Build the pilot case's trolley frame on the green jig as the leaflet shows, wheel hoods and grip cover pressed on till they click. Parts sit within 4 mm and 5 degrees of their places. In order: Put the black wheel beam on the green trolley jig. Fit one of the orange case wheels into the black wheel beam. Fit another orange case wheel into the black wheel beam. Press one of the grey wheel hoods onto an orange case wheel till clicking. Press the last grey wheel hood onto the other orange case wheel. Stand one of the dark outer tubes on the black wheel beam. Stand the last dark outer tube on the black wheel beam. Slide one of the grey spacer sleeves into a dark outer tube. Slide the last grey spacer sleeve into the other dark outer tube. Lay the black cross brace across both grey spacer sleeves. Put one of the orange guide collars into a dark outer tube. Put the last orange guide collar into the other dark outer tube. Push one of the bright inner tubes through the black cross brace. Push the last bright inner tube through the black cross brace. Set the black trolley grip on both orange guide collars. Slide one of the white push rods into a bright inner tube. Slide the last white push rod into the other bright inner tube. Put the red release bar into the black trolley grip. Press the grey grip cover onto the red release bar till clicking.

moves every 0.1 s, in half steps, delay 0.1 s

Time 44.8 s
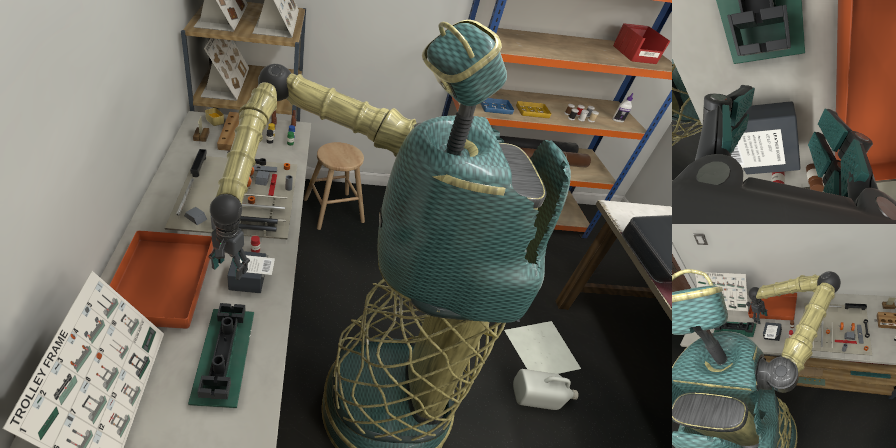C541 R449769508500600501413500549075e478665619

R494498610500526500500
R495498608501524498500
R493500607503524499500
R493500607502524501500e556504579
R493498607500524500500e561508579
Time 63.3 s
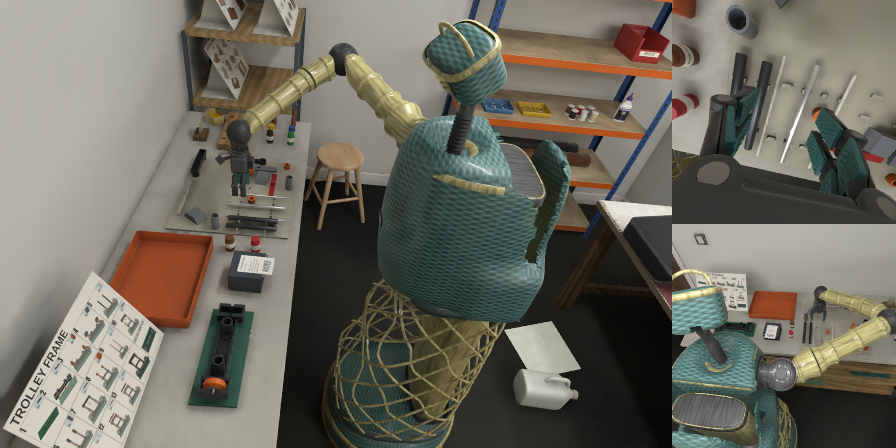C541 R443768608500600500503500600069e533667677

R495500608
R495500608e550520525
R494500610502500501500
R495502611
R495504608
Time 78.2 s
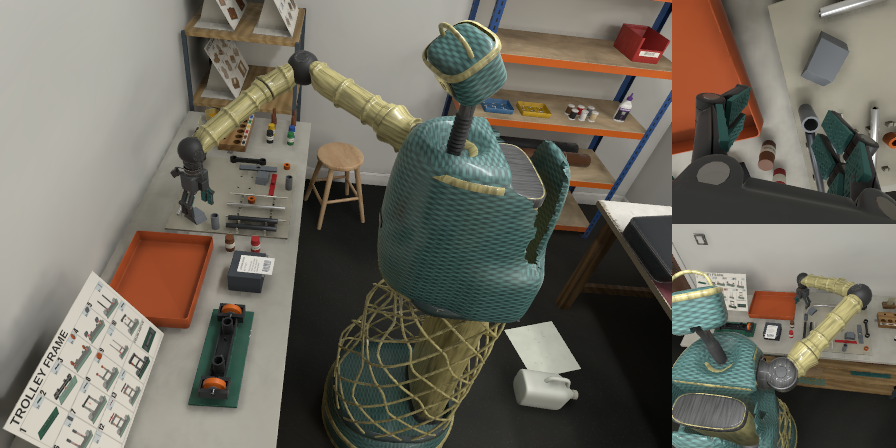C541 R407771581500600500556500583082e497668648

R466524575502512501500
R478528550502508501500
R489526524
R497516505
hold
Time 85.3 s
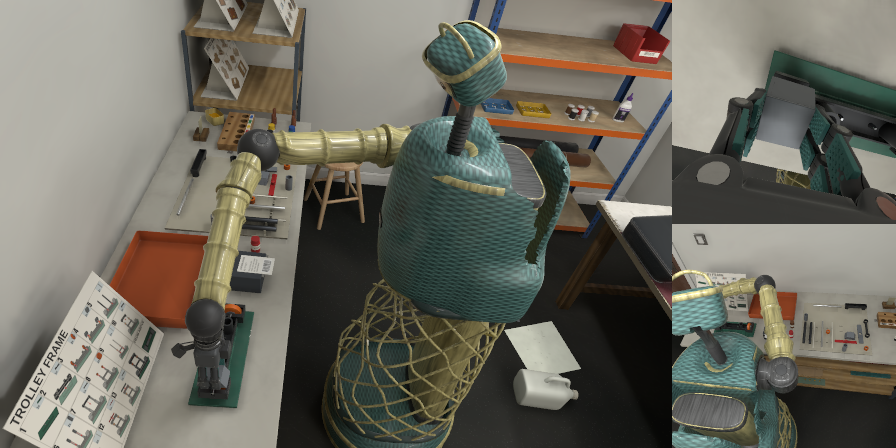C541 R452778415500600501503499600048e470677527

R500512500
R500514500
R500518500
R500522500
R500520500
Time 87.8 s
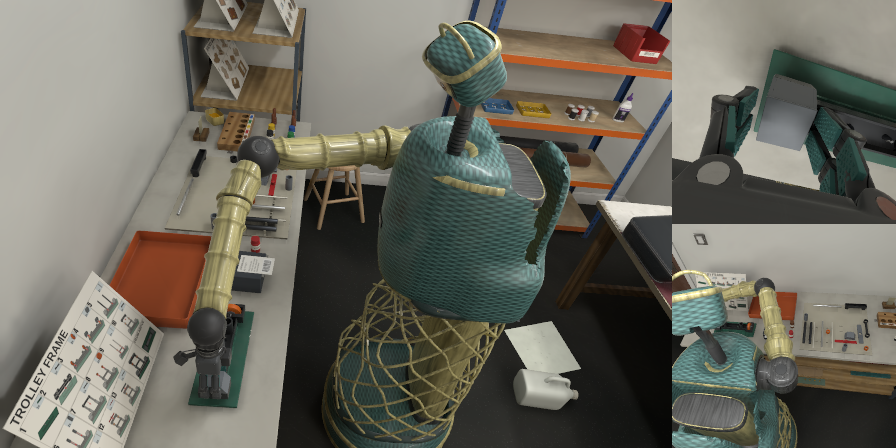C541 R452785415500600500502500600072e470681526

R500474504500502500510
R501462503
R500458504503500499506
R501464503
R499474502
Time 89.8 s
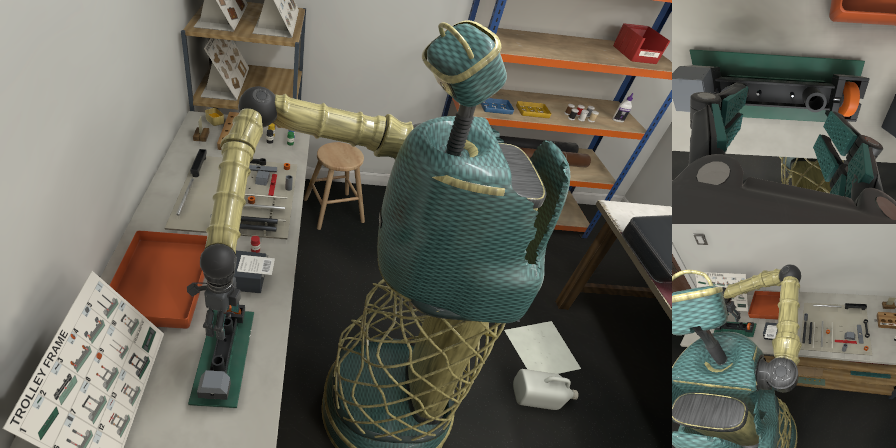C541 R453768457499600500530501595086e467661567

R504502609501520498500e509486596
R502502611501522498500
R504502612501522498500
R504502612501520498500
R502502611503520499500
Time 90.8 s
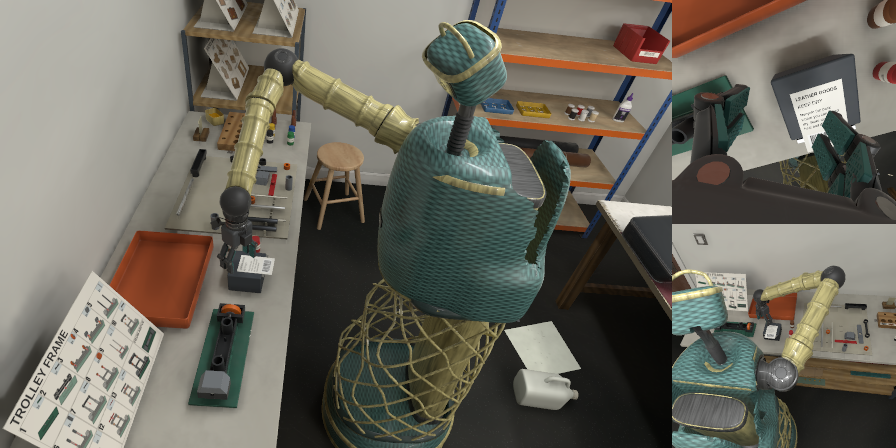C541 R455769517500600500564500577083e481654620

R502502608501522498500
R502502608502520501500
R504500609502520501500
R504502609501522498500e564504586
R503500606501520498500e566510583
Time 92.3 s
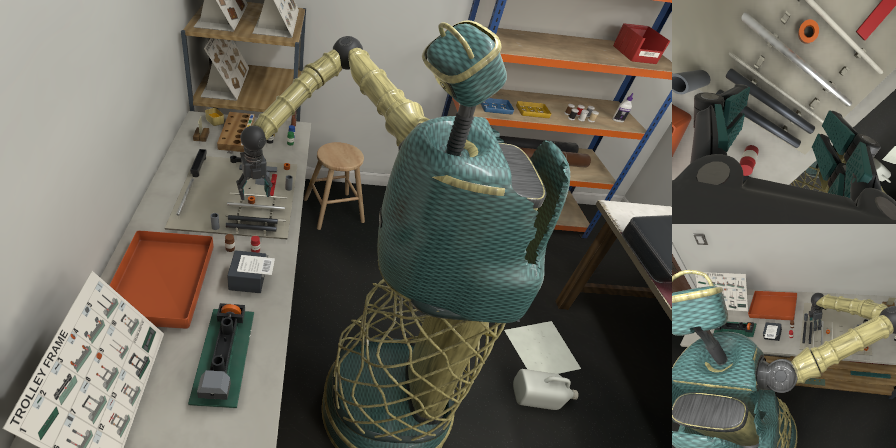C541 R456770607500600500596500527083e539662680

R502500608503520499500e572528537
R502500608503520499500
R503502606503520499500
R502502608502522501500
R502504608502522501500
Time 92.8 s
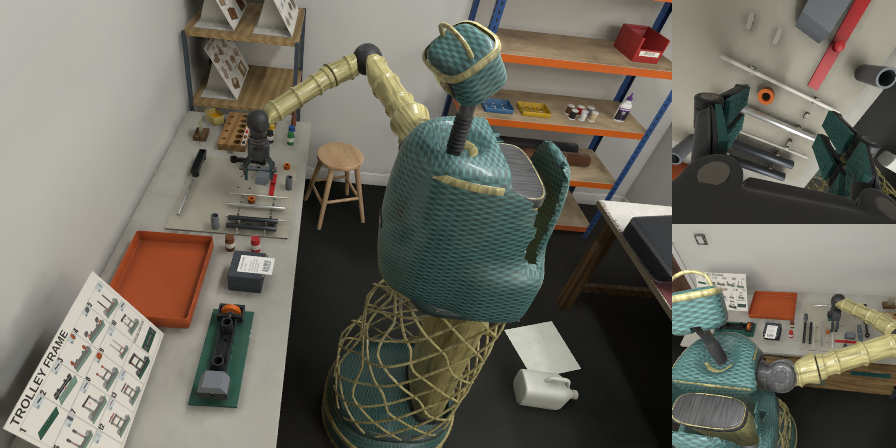C541 R457770637500600500600500508083e558670688

R502506608503520499500
R500510607503520499500
R501516598503518499500
R503524588502516501500
R501528558502512501500
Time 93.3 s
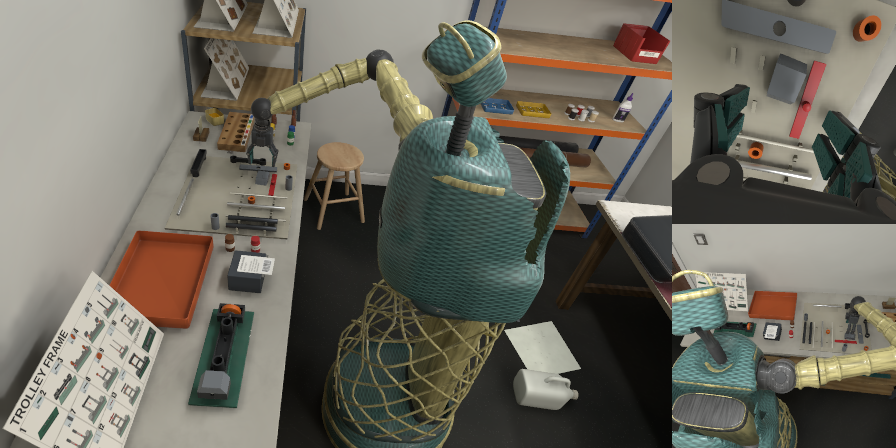C541 R458774662500600500600499492083e567675691

R500526529
R498516506
hold
R500496496
hold
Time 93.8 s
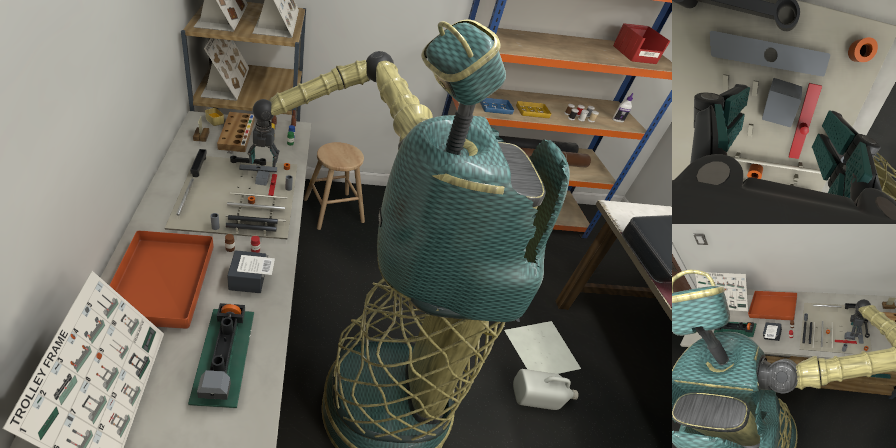C541 R458778669500600500599500488083e568676691

hold
R499498494
R497498493
R497498493
R501500498
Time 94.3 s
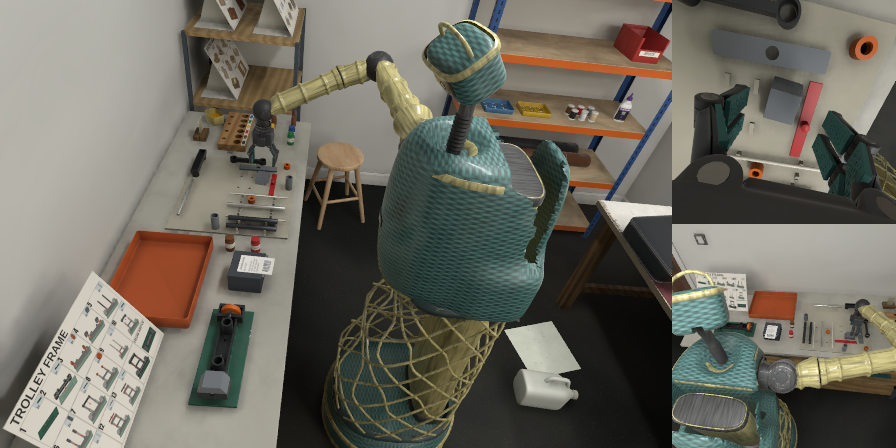C541 R457778668500600501599500488083e568676691

hold
R502500501
hold
R500506500500502500487
R501522498
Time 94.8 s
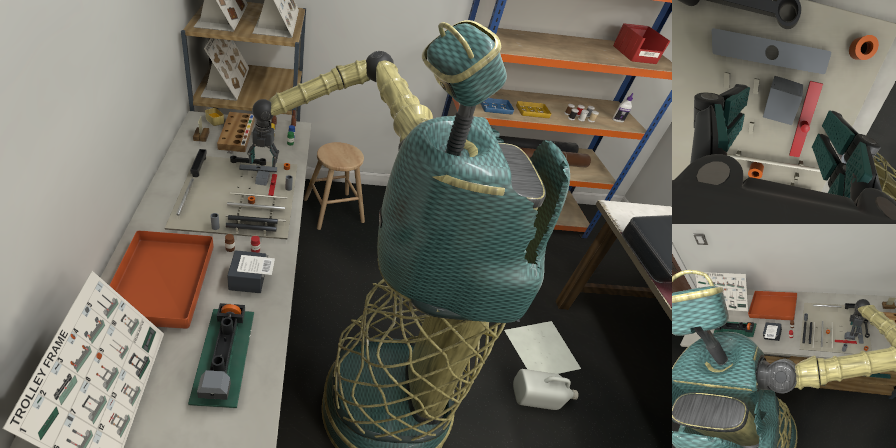C541 R458779668500600500599500487083e568676691

R501542498
R499558497498500499500
R499560497
R501550498500500500500
R502534501
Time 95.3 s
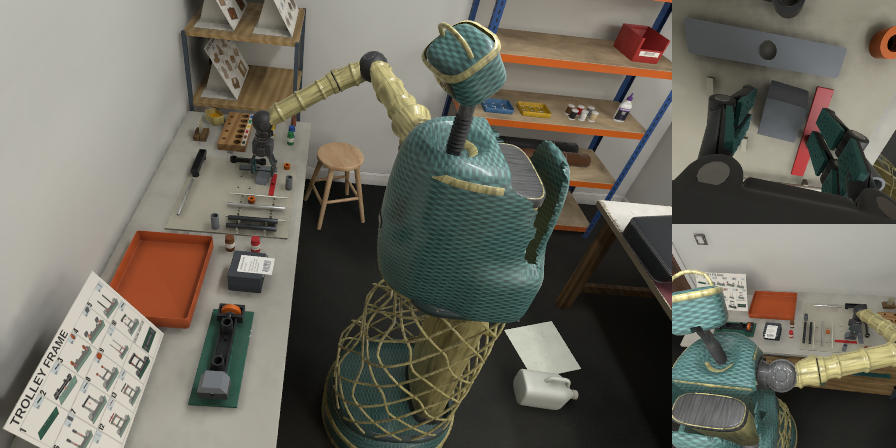C541 R458792668501600500599499487070e562676690

R500518500
R501510498
hold
hold
R499496497500500500467
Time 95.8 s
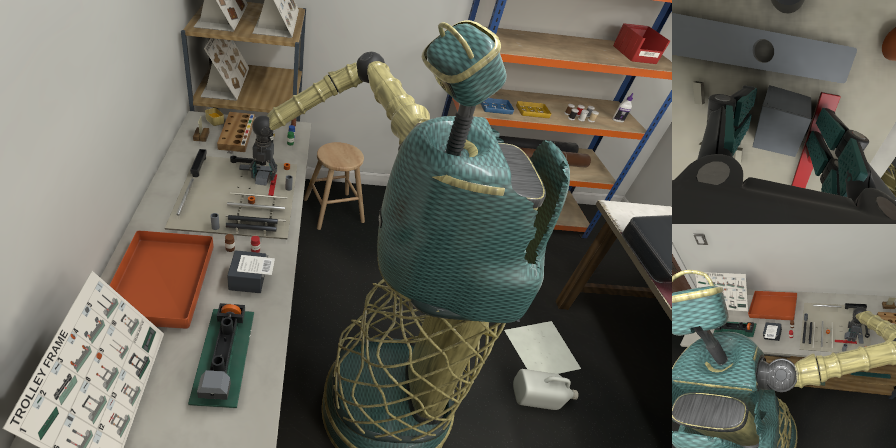C541 R458796668501600500599499487070e560677689

hold
hold
hold
hold
hold
hold
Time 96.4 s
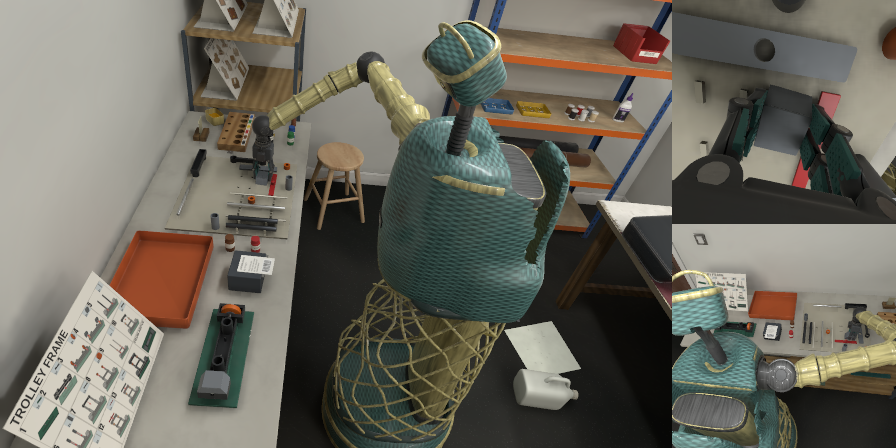C541 R458796668501600500599499487048e559677689

hold
R502500501
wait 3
R500478500
R501454498
R499428490500498500500
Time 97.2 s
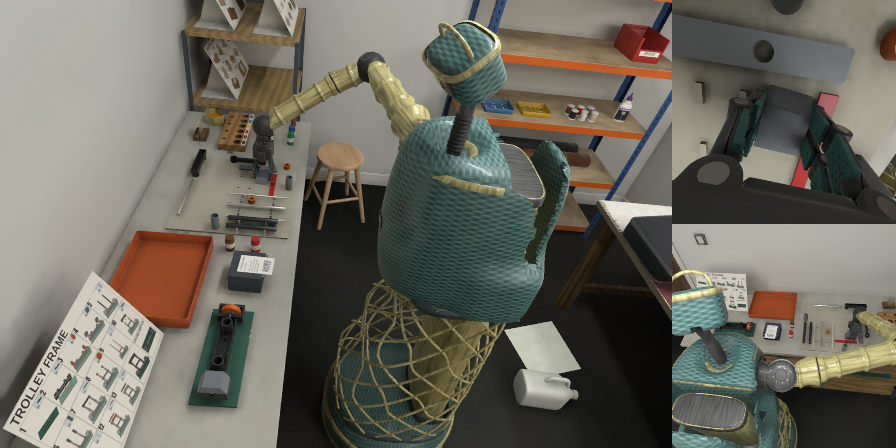C541 R458793669501600500599499487048e562677690

R500412478500496500500e529496507
R498414451501488498500e517494504
R495426423501482498500
R494446401500476500500
R495464392500474500500
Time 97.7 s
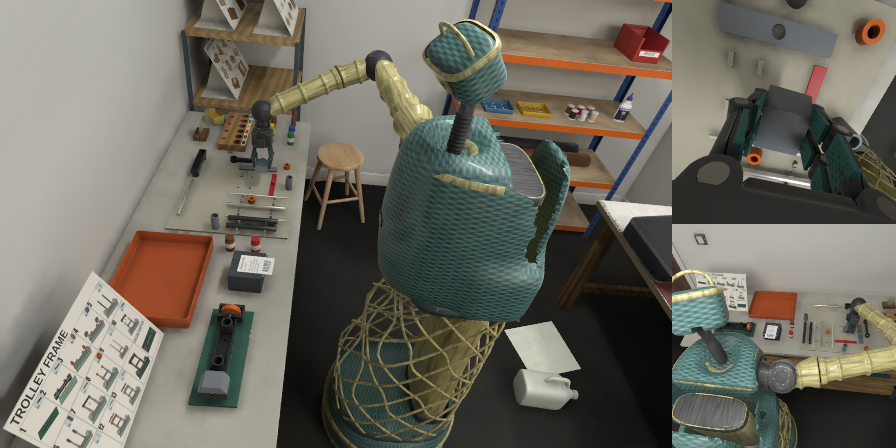C541 R457773657501600500600499497048e565673690

R496476388500472500500
R496486388500472500500
R497492386498472499500
R498496389498472499500
R495498392497472501500
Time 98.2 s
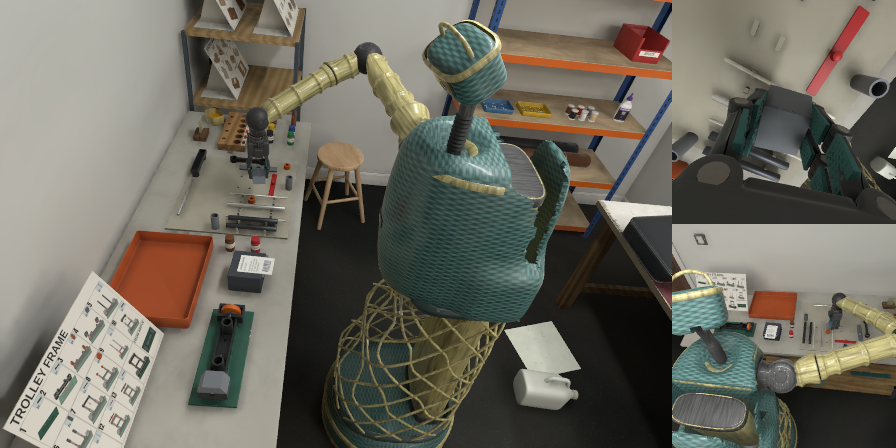C541 R456768626501600501597499523048e549665684

R495500392497472501500e434482469
R496500388499472502500
R497498386499472502500
R495498385500472500500
R496498388500472500500
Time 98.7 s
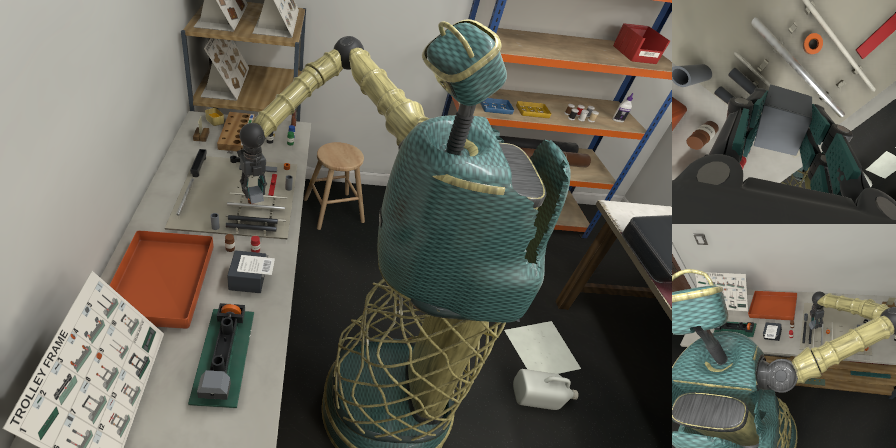C541 R455768600500600501589500546048e534660676

R496498391497474501500
R496498391497474501500e429490445
R496498391499472502500
R496500391500472500500
R495498390500472500500
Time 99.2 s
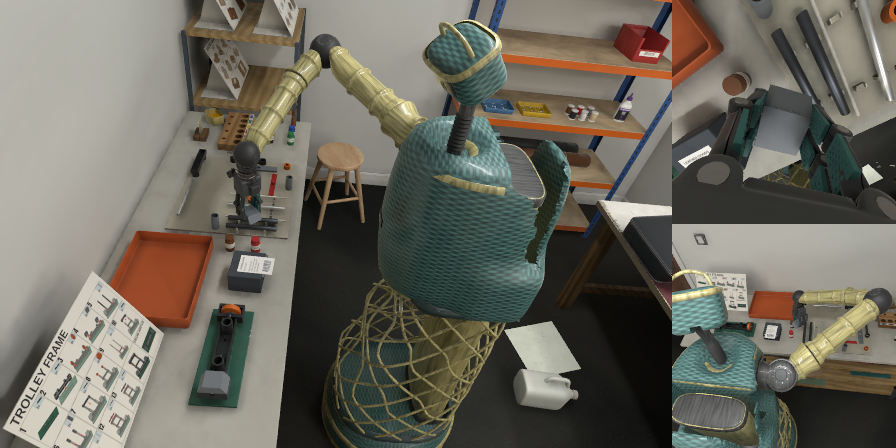C541 R454768567500600501572499569048e508654656

R496498388497472501500
R496498388497472501500e436500426
R496498391500472500500e438502422
R496500391500474500500
R495498390499474502500
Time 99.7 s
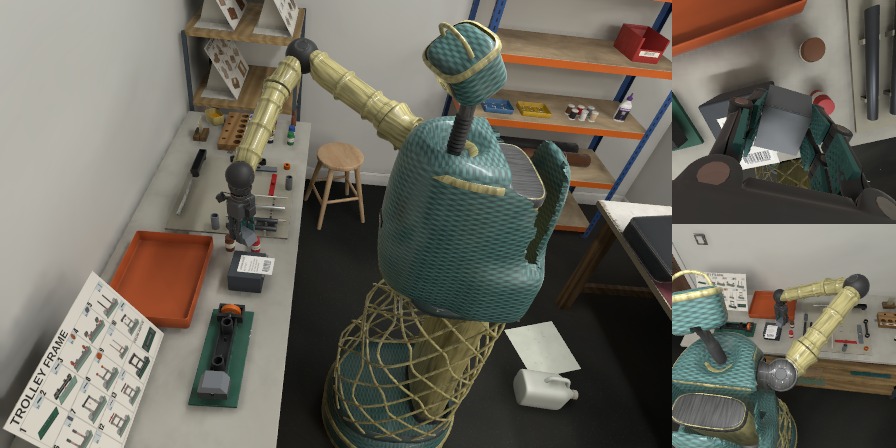C541 R453768540500600501554499584048e492653638

R496498391499472502500
R496498391499472502500
R496500391498472499500
R495502390497472501500e459518412
R496506391499472502500e462522411
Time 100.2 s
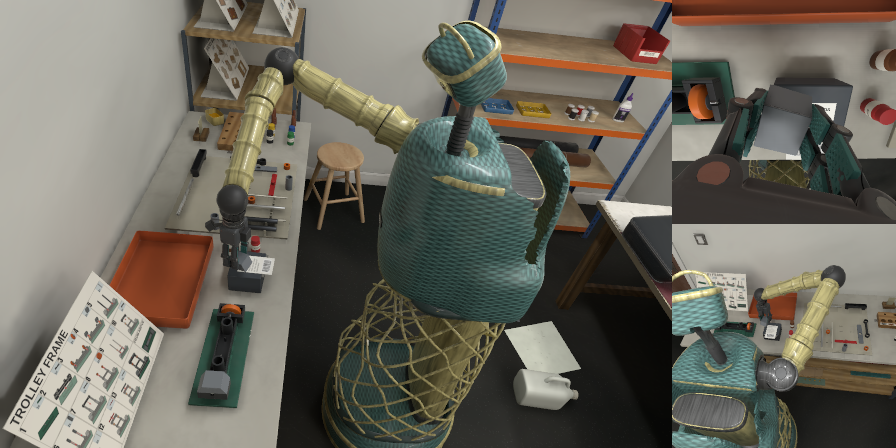C541 R452768506500600501528499596048e476654608

R495508392499474502500
R497514398499476502500
R496522410499478502500
R497528441499484502500
R498528473
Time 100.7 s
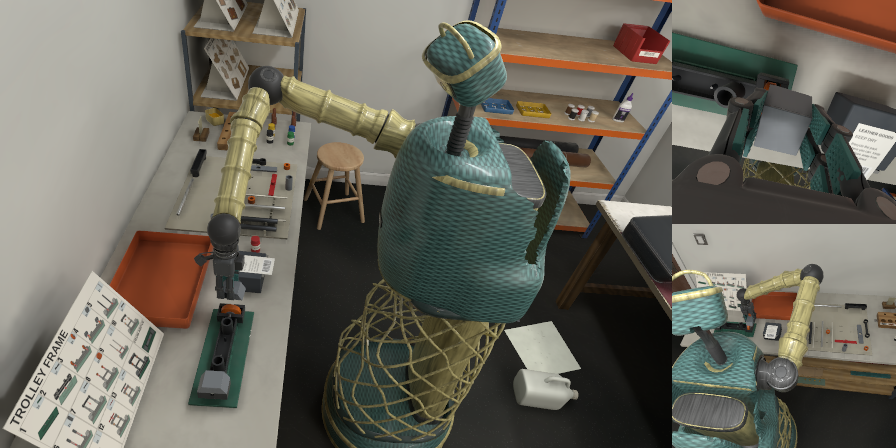C541 R451772479499600501505499600048e468660585

R500518493
R501506498
R501500498500498500500
hold
hold
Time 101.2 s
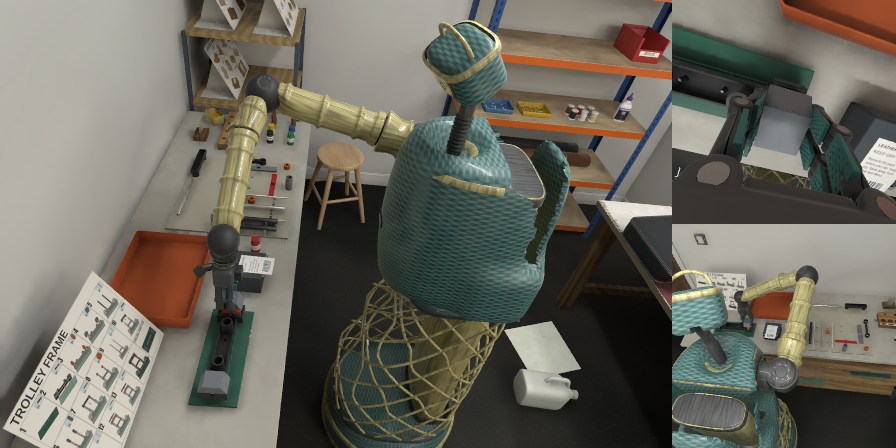C541 R451775477499600500503500600048e468662583

R501500503
hold
R501500503
R500500504
hold
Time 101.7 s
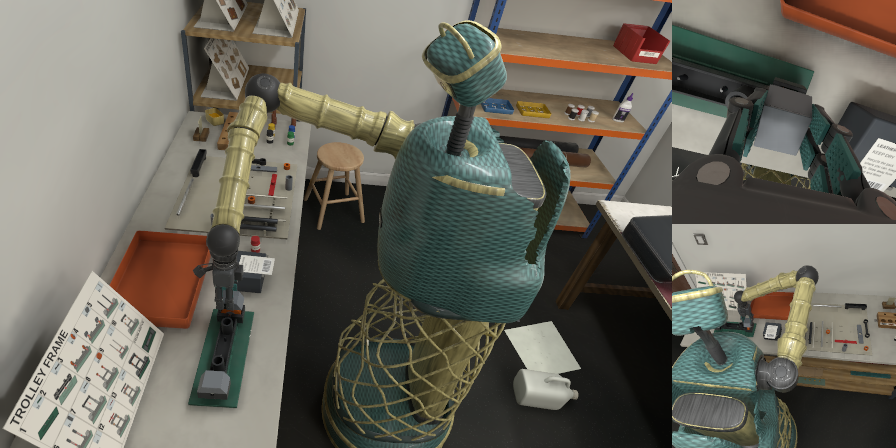C541 R451775478499600500503500600048e468662584

hold
hold
R501506498501500498500
R502514497502500497500
R502516497
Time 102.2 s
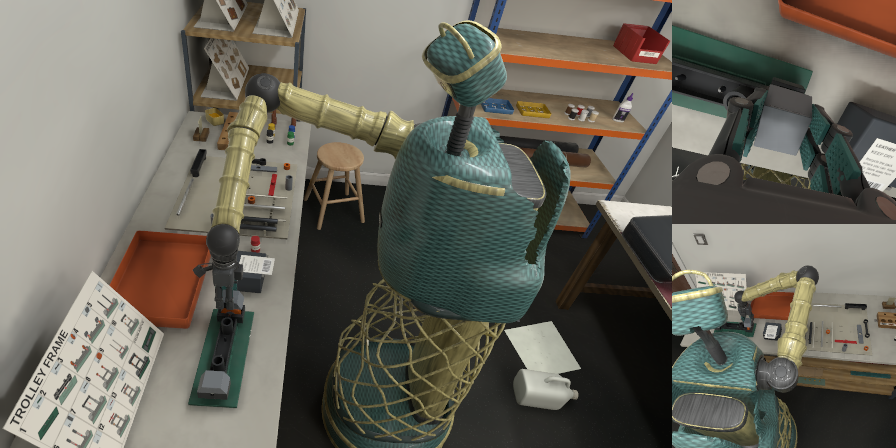C541 R451776478500600501503499600048e468663583

R501514498
R500512500
R502514501
R500518500
R500522500
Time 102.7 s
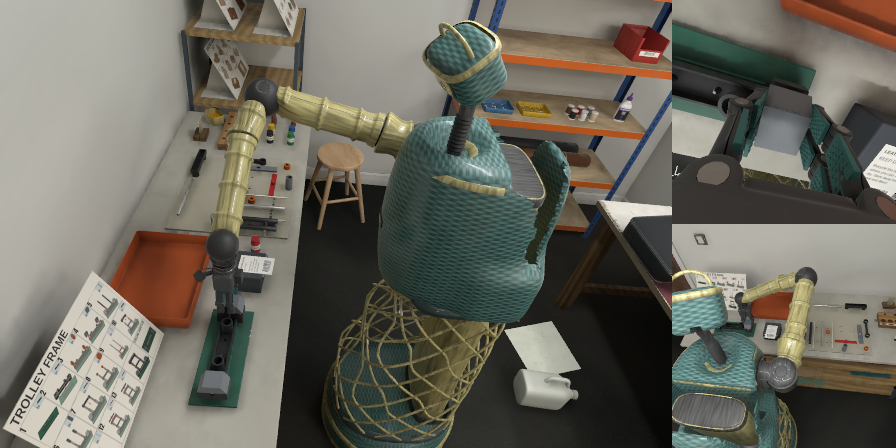C541 R451781478500600501503499600048e467666582

R500520500
R500514500
R500508500
hold
hold
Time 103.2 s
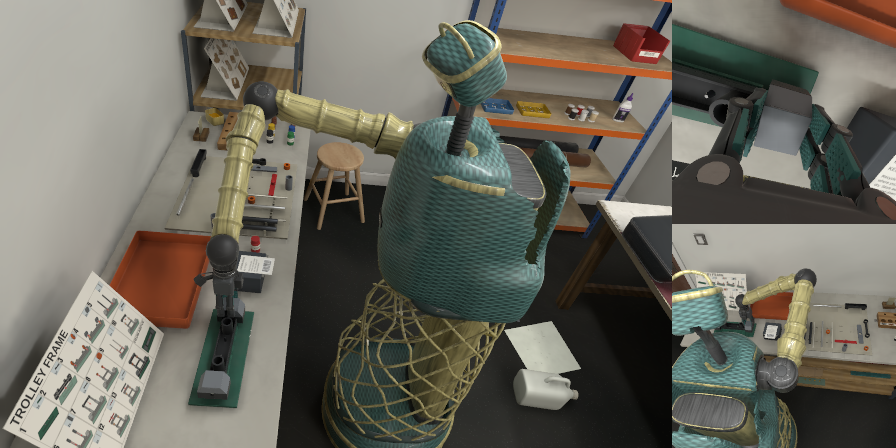C541 R451784478501600501503499600048e467667582

R500506500
R500510500
R500514500
R500516500
R501520498
R501520498
hold
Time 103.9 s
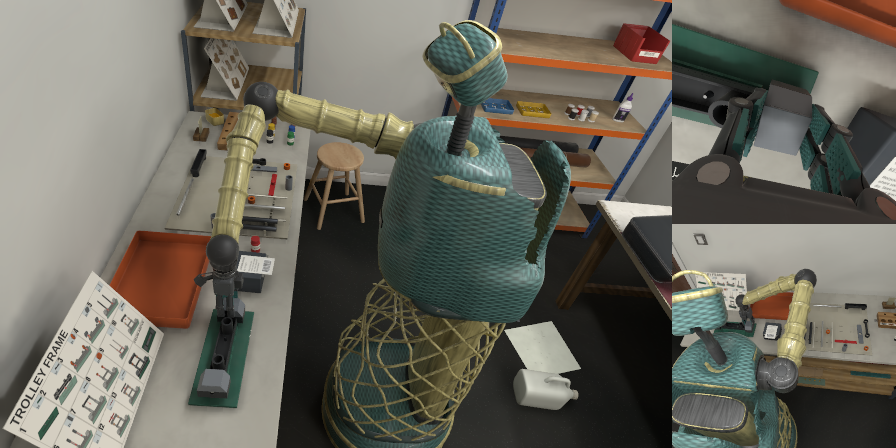C541 R451785478501600501503499600048e467668582

R501520498
hold
hold
R501512498
R501504498500500500519
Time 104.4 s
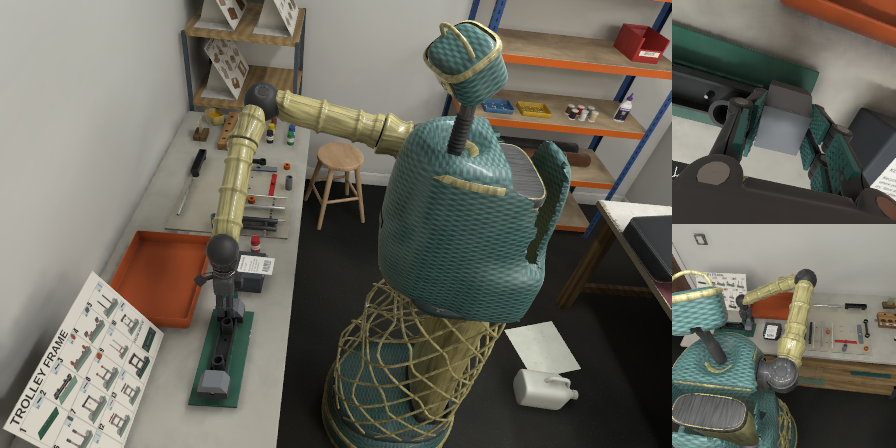C541 R451785478501600501503499600048e467668582

R501504498
R500502500
hold
R500496500500502500506
R501486498
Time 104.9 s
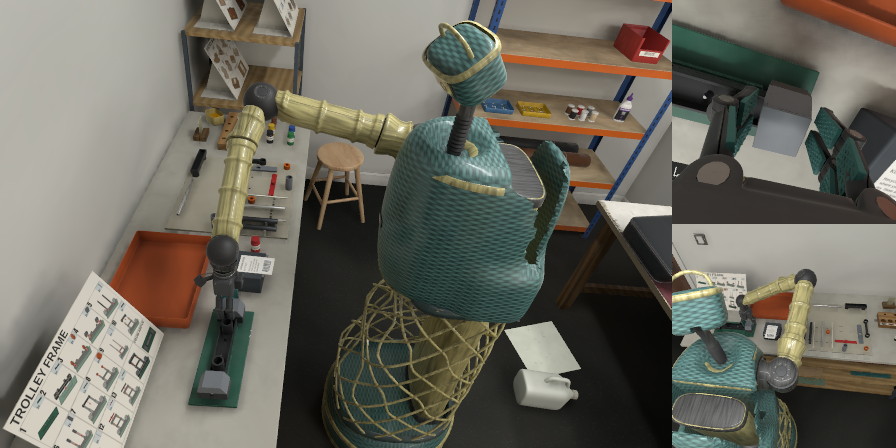C541 R451785478501600501503499600072e467668582

R500472496500500500510
R499462497
R499458497499500502505
R500466500
R500478500
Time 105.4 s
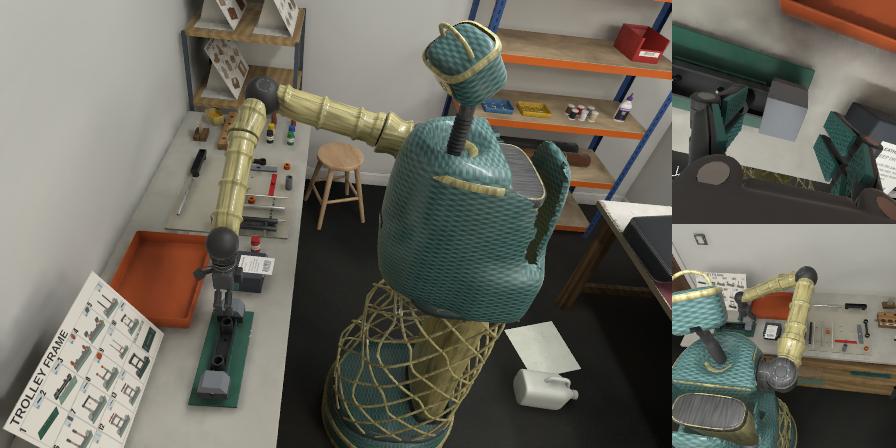C541 R451776478500600501503499600087e468662583

R500490500
hold
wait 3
R501500498
hold
R499500497
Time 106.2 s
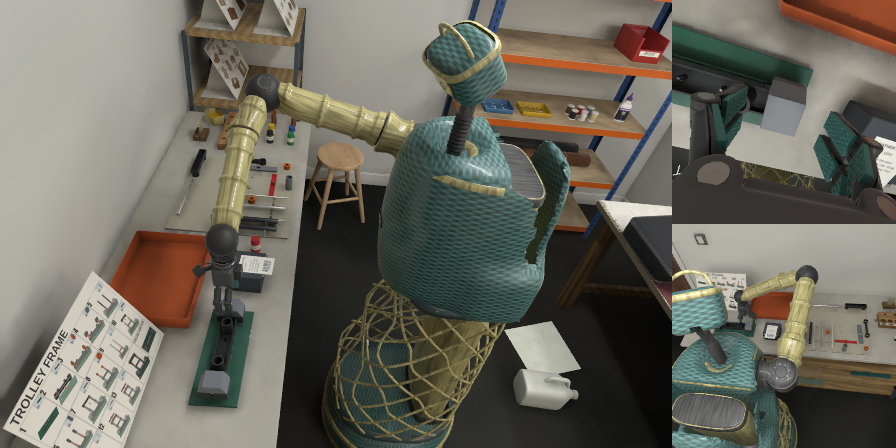C541 R451775478500600501503499600087e468661583

hold
hold
hold
R501486510499500497500
R502472527500500496496
R502470556500500493500e513492561
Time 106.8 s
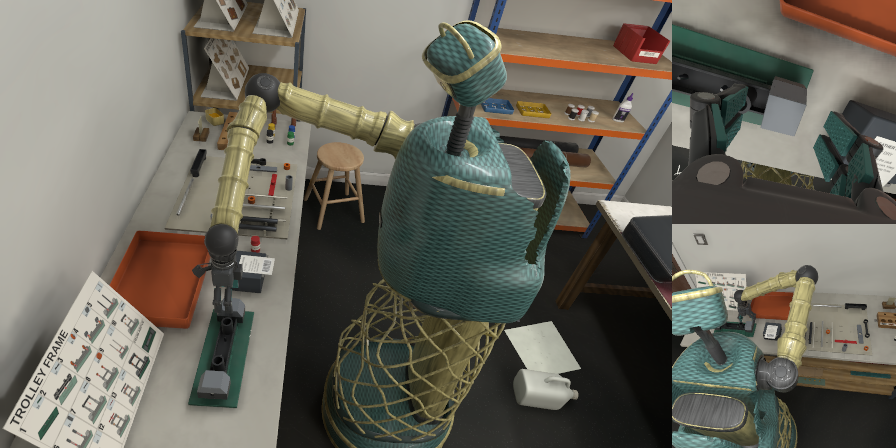C541 R451773479501600501503499600087e469660586

R500476581499500490493e518498583
R499486597500500488500e523502593
R500494604500500488496
R500498607500500486500
R500498607500500486497
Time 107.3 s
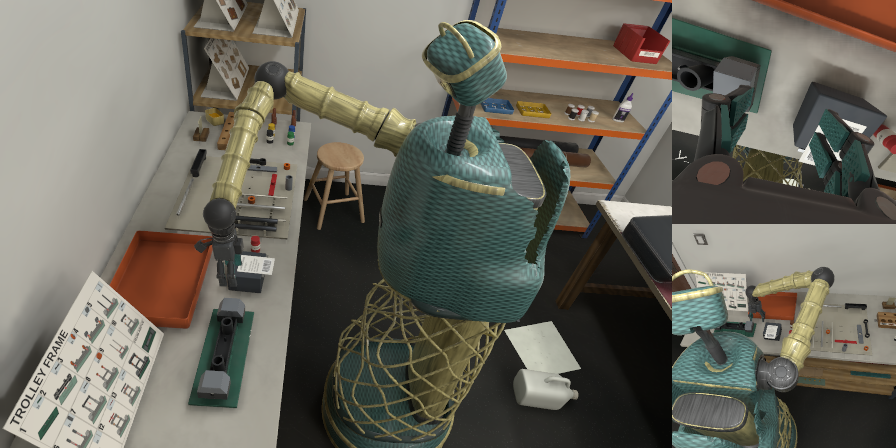C541 R451769503511599500503499600075e476660611

R500502607501500487500
R500504607501500487500
R500504607501500487500
R501504605501500487500e543514577
R501504605501500487500e543518573
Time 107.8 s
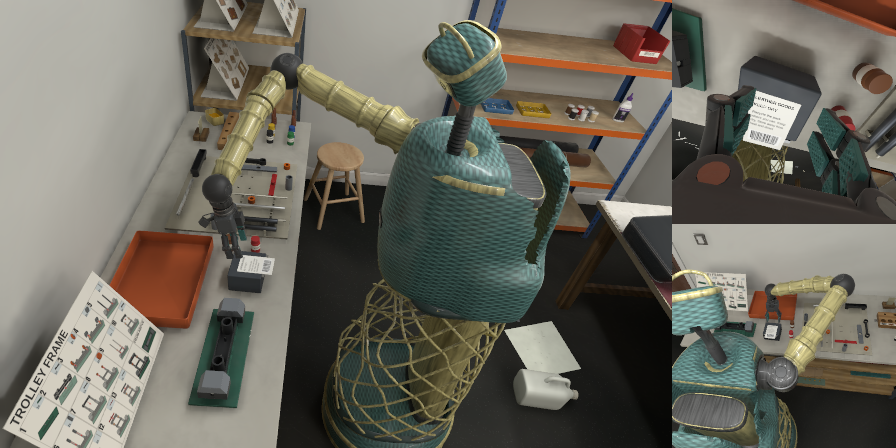C541 R451769532523597500503499600072e487663634

R500504607501498487497
R498504606501500487497
R501506603500500488500
R500508604500500488500
R500512604501500487500
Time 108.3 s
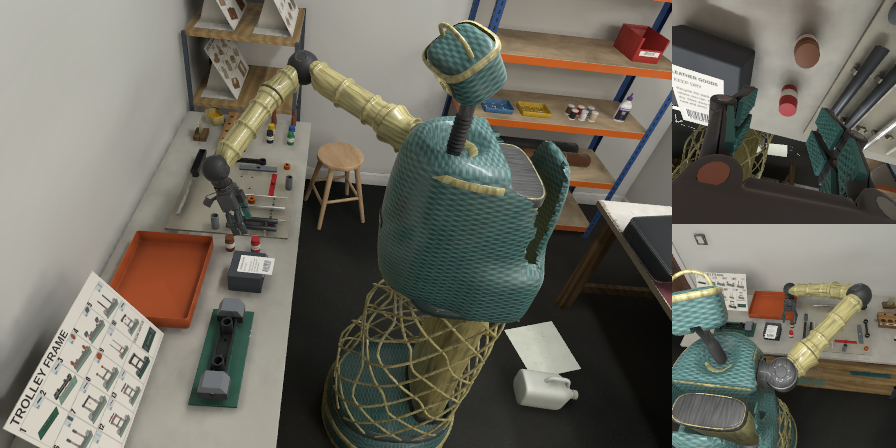C541 R451770561534594499503500600069e499666651

R498520596501500487500e533522540
R501528584502500489500
R500530555502498494500
R501526524
R500516507501500498500
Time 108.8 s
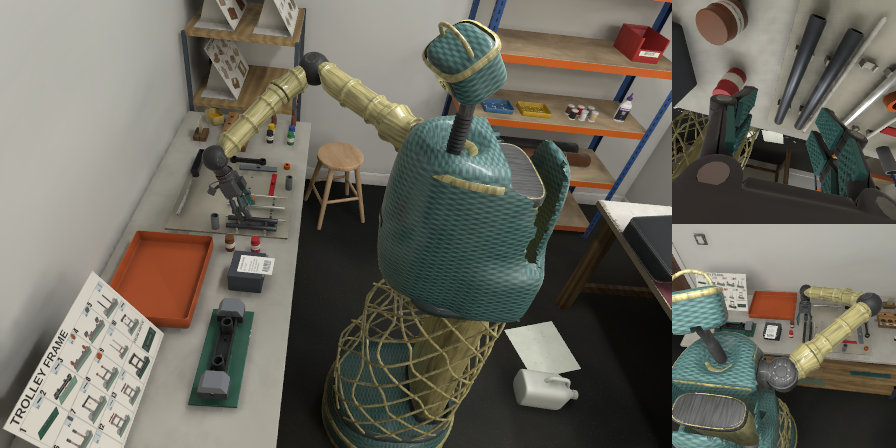C541 R451777582542591499502500600069e505671658

hold
hold
hold
R499500497
hold
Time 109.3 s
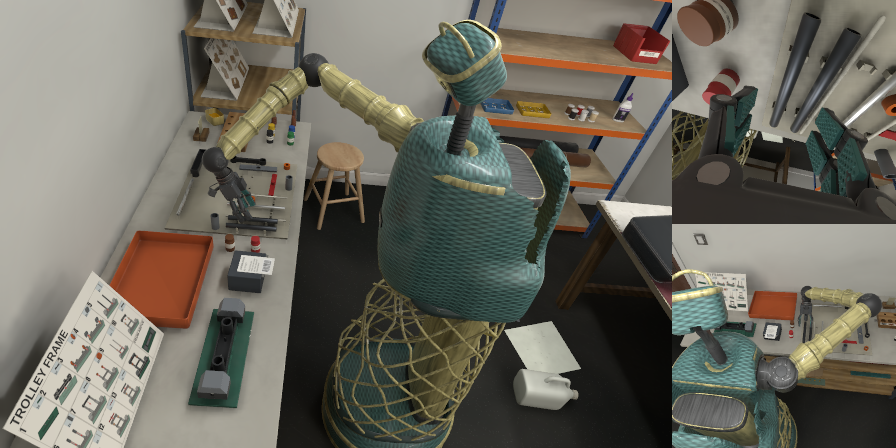C541 R451778583543590499503499600069e505672658

R499498494
R499498494
hold
R500500500
hold
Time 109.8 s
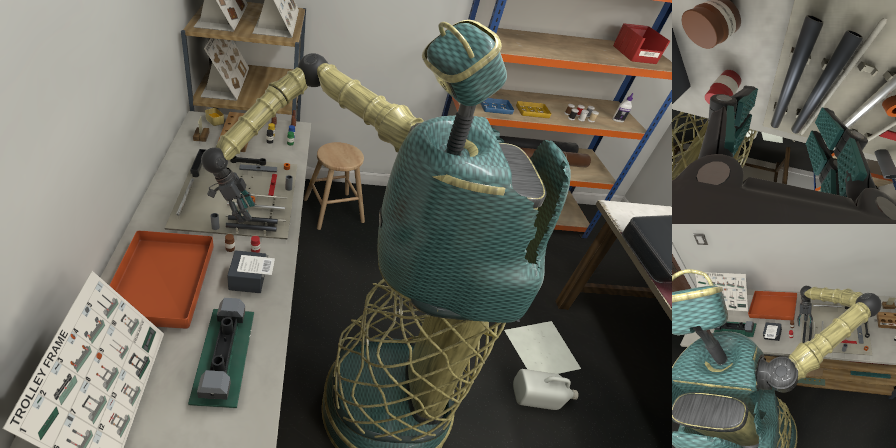C541 R450778582543590500503499600069e504672657

R502502501500500500461
R503518499
R503538499
R500554500
R499562502
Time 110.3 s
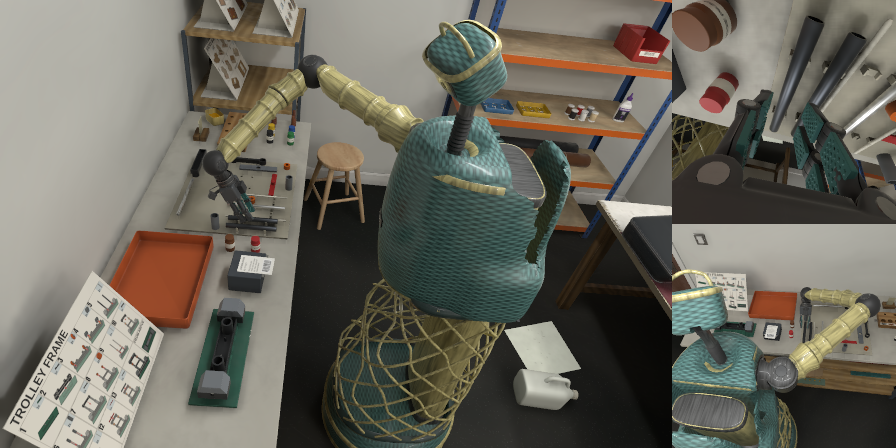C541 R451784582543590500503499600030e503675656

R502552501
R503538499
R501522498
R500512500
R500504500
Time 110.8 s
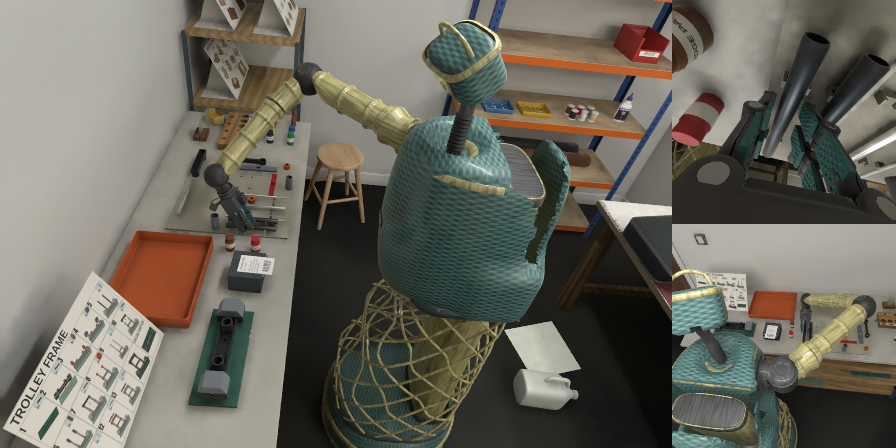C541 R451795583543590500503499600030e501679654

hold
R501500498502500501479
hold
hold
hold
